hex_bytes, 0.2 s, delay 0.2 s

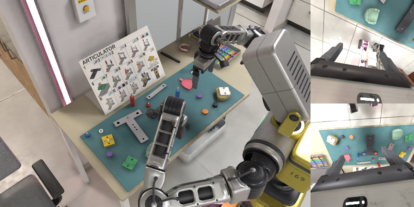R 190 810 810, 0 100 0, -61 0 -79, 110. L 55 887 549, 0 100 0, 61 0 79, 110. Base. Camera 1138, 0 77 64, 100 1 0

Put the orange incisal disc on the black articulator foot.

800800800800800800000800800800800800800000A4A800806
